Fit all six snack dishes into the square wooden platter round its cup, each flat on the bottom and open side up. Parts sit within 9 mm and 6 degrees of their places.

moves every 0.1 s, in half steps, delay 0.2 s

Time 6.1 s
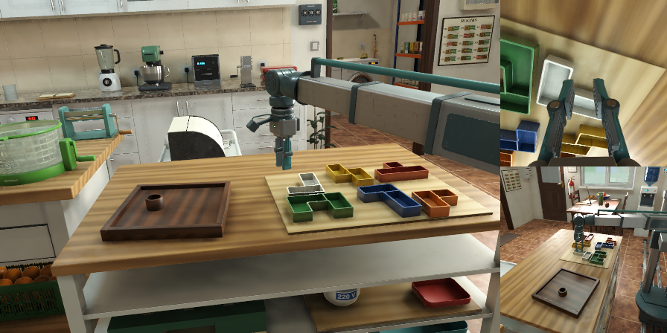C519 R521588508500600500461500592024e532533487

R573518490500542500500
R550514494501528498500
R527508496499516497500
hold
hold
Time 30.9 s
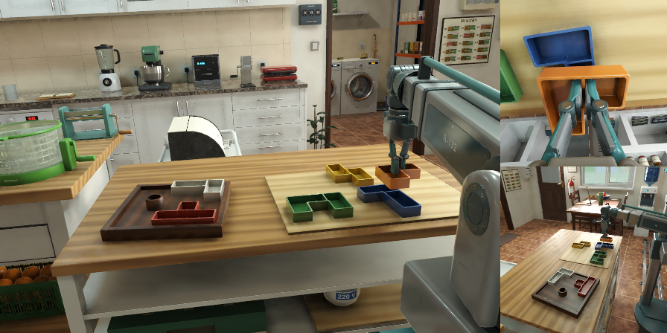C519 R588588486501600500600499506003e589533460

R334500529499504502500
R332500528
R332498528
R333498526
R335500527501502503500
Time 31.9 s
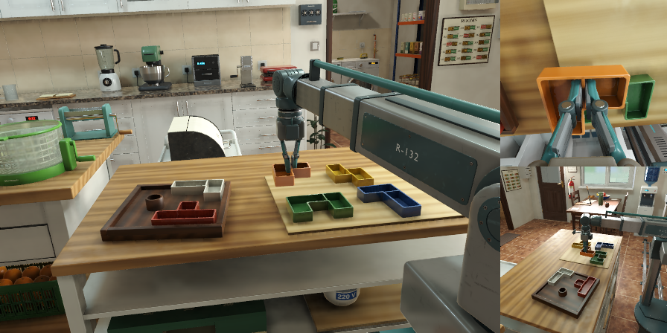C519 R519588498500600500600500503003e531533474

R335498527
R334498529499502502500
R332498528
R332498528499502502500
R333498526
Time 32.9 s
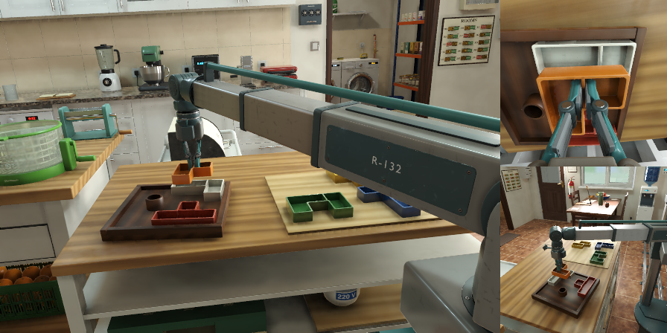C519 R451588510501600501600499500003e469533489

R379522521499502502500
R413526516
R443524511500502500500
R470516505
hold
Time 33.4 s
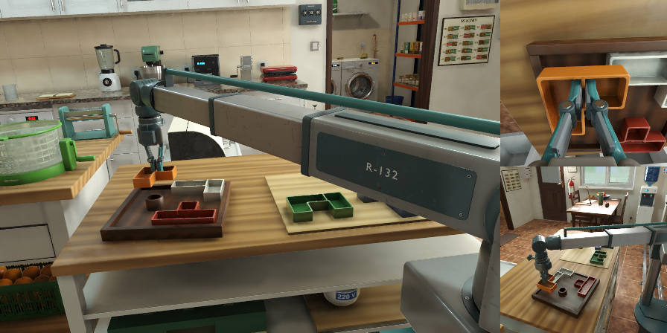C519 R425591514500600500600500499003e442535495

hold
hold
R500506500
R501514498
R501524498
R500528500
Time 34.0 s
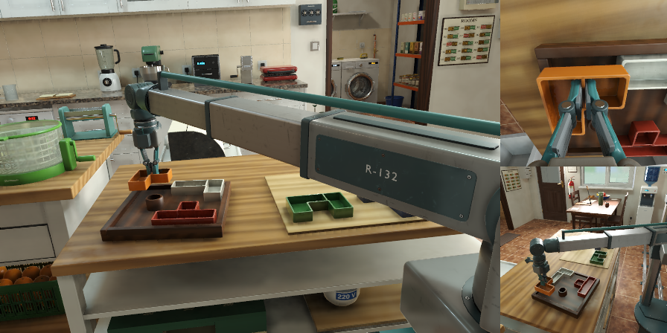C519 R422593515501600500600499498003e438537496

R500530500
R500532500
R500530500
R500526500
R500520500
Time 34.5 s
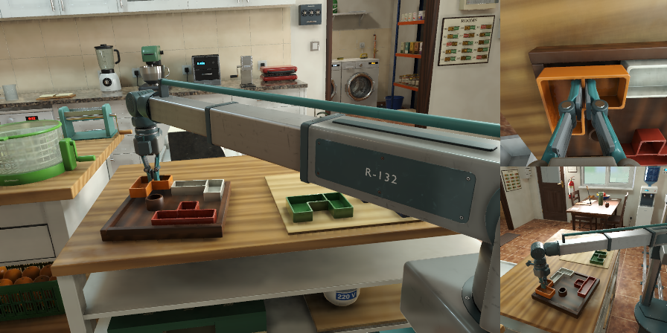C519 R422599515501600500600499498003e438543496

R500516500
hold
hold
hold
hold
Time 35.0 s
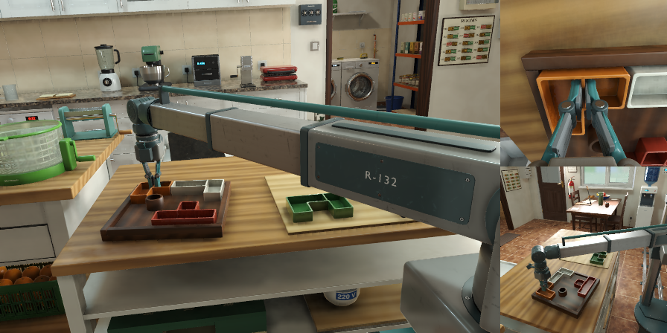C519 R422603515500600500600500498003e438546496

hold
R500502500500500500518
hold
hold
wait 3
R500490500
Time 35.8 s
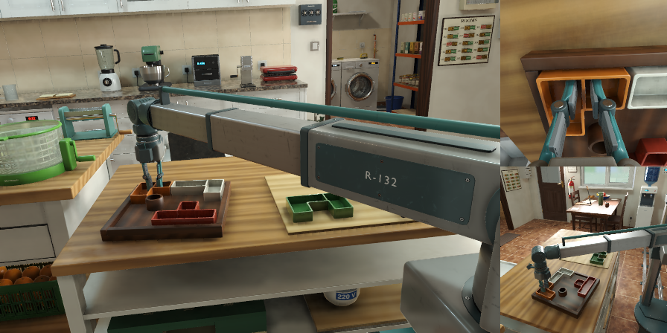C519 R422604515500600500600500498023e438547496

R500470500
R515444501
R541424503500498500500
R579424509
R613444511500496500500
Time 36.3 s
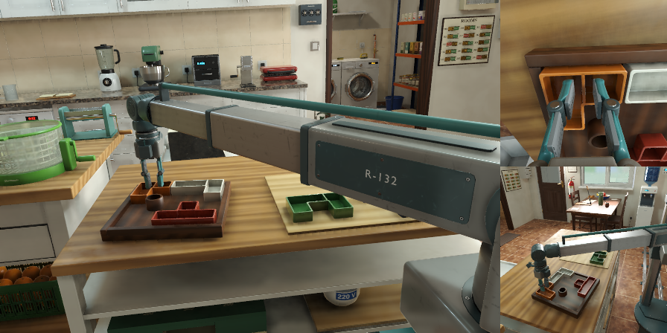C519 R422600515500600500600500498024e439543496

R638470515
R652488515500496500500
R656496515500496500500
R658498516500496500500
R658500516500496500500
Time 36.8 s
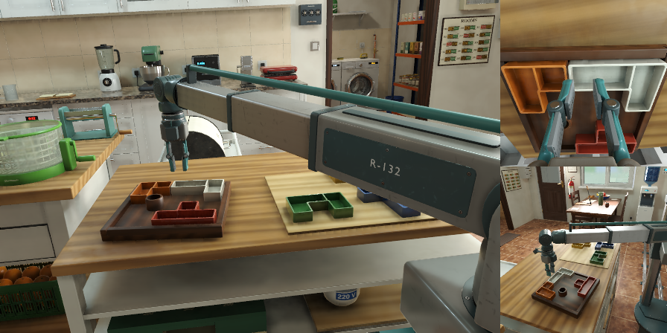C519 R445589517500600500600500500024e460534497

R657500518500496500500
R657500518501496498500
R657500518501496498500
R658500516501496498500
R658500516500496500500
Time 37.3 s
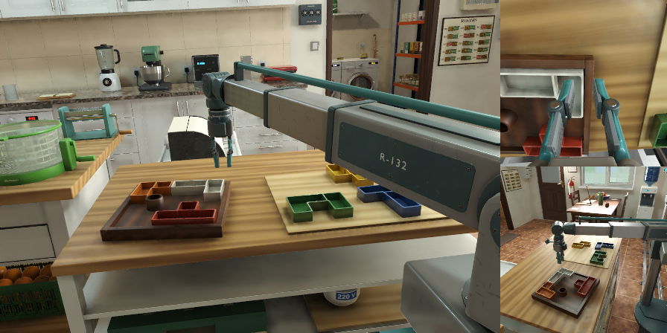C519 R477589521499600500600500503024e490534499

R658500516500496500500
R658500516498496499500
R658500516499496497500
R657500518501496498500
R657500518501496498500
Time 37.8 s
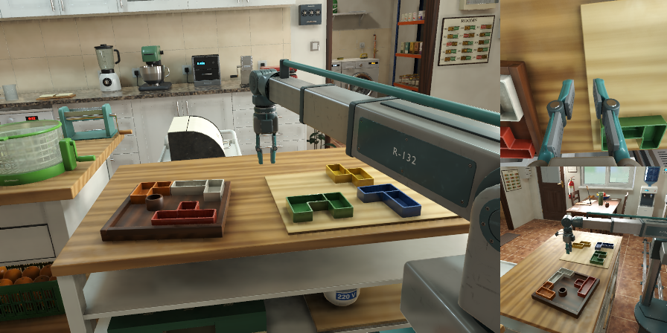C519 R510589524499600500600501506024e519534501

R658500516500496500500
R658500516500496500500
R658502516500496500500
R647506515501496498500
R630510513
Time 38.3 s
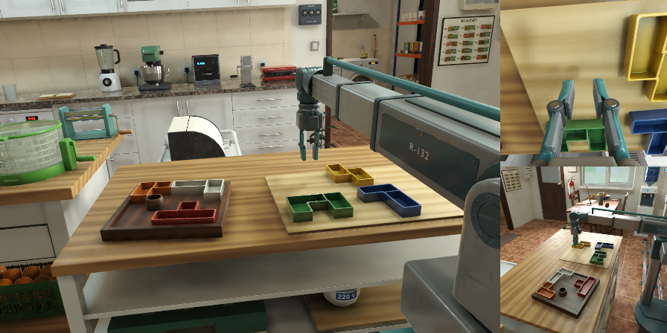C519 R543589528499600500600500509024e548534503

R603514510501498498500
R572516508
R545514505
hold
hold
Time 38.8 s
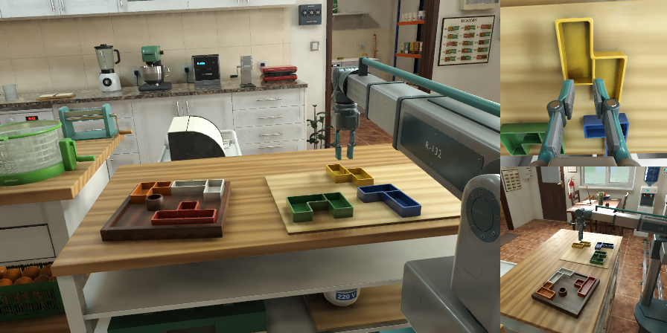C519 R568591530500600501599500511024e570536505

hold
hold
R500516500
R500534500
R500552500
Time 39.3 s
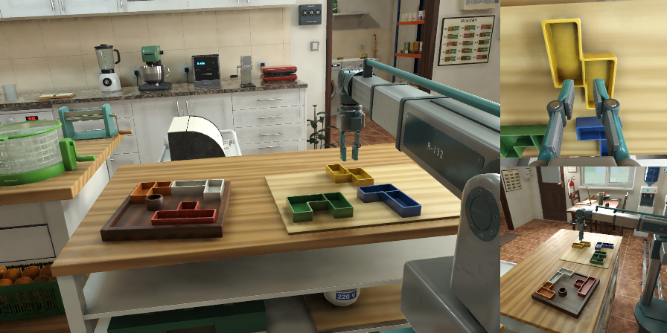C519 R571592531500600501599500511024e572537505

R499560502
R500556500
R500546500
R500530500
R500518500500500500476
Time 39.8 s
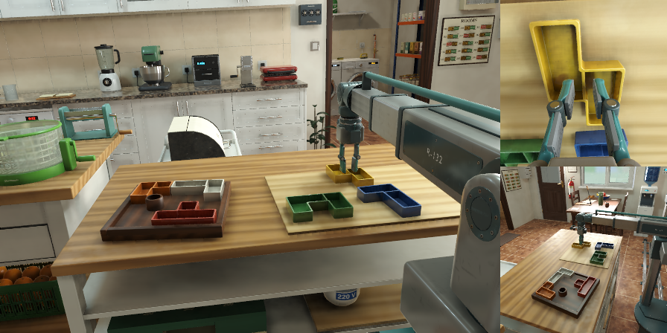C519 R571603531500600501599500511024e572545506

R500510500
hold
hold
hold
hold
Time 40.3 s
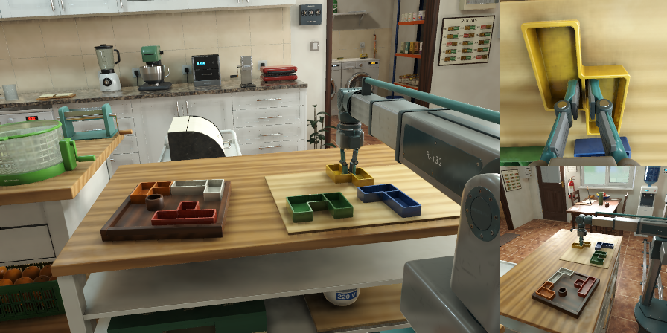C519 R571606531500600501599500511005e572549505

hold
hold
R500482500
R496460498
R478430491
R454414481
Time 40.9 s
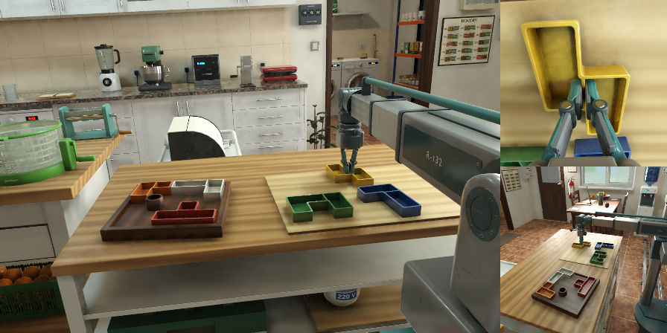C519 R571606531500600501599500511003e572548505

R417424469500502500500
R388448456498504499500
R368472450
R359488445500504500500
R358496444499506502500
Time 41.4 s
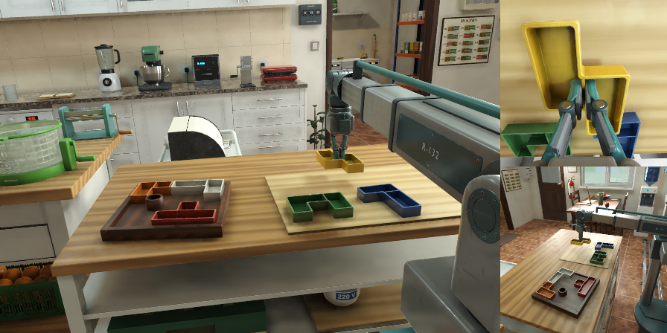C519 R560592527500600501599500510003e562536501

R358498444
R358498444499506502500
R358498444
R356498444500504500500
R356500444500504500500
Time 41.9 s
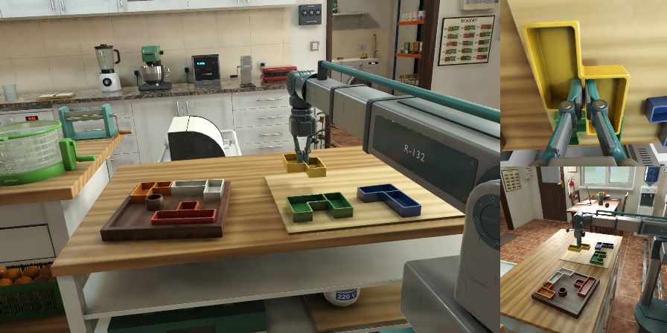C519 R530590515500600500600500507003e537535491

R356500444500506500500
R359500443
R358498444501506503500
R358498444
R358500444499506502500
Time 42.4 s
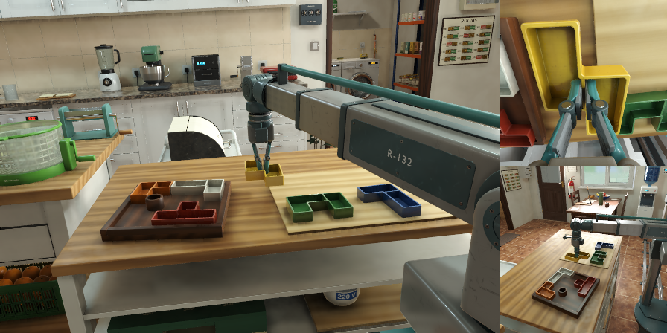C519 R501590504501600500600499503003e511535481

R359502445
R373506450500504500500
R392508456500504500500
R422510469
R448510478
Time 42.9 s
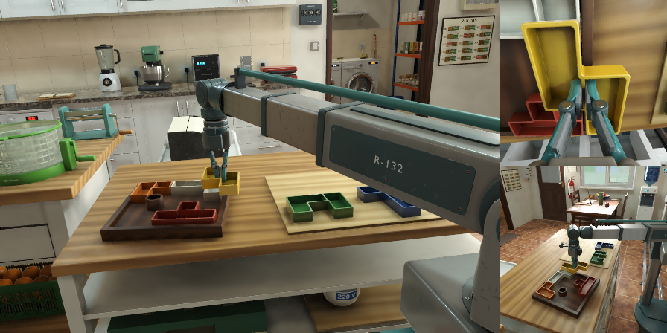C519 R472591493501600500600499500003e486536472

R472508488
hold
R496500498
hold
hold
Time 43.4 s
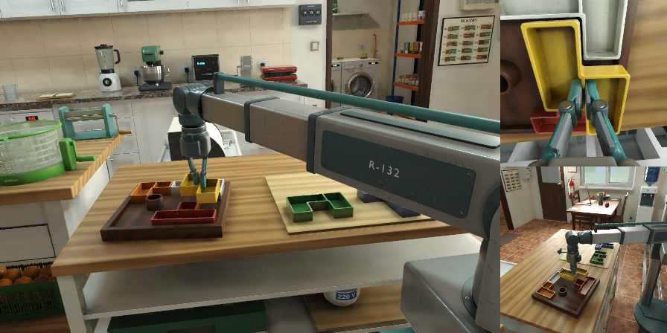C519 R461593488501600500600499498003e476537468

R500504500
R500512500
R500522500
R500528500
R500530500
R500530500
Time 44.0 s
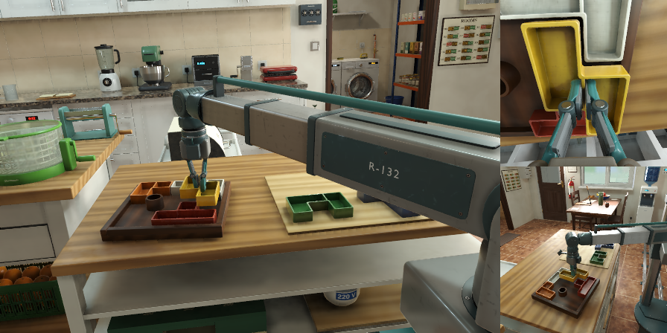C519 R460595488501600500600499498003e476539468

R500530500
R500526500
R500520500
R500516500
hold
